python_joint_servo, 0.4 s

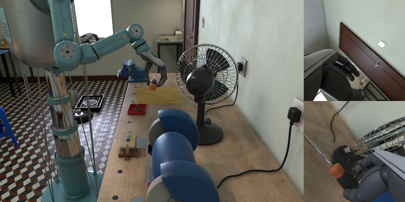R joints -20 29 23 120 9 -88 30, 272 -500 216, -24 -8 -97, 75 -65 -13, 25, tips 15 27 124, 22 66 125, 4 68 125. L joints 32 57 -98 118 -55 -94 114, 380 298 254, 71 25 -65, -64 -13 -75, 31, tips 15 -24 124, 21 -70 126, 4 -70 125. Torso joints 596. Base. Camera -321 -1303 577, 54 74 -41, 80 -59 -2
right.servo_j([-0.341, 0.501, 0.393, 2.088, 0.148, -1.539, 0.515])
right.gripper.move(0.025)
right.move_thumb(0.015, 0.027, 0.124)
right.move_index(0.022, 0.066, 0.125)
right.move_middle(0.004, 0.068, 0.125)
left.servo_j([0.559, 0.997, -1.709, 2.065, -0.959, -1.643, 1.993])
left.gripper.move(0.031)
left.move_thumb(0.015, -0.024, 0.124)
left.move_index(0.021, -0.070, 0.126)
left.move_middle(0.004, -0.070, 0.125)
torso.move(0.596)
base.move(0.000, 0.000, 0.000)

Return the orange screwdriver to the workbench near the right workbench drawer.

right.servo_j([-0.420, 0.678, 0.771, 2.071, 0.706, -1.567, 0.169])
right.gripper.move(0.010)
right.move_thumb(0.017, 0.045, 0.118)
right.move_index(0.020, 0.054, 0.122)
right.move_middle(0.004, 0.062, 0.123)
left.servo_j([0.559, 0.996, -1.708, 2.065, -0.959, -1.644, 1.992])
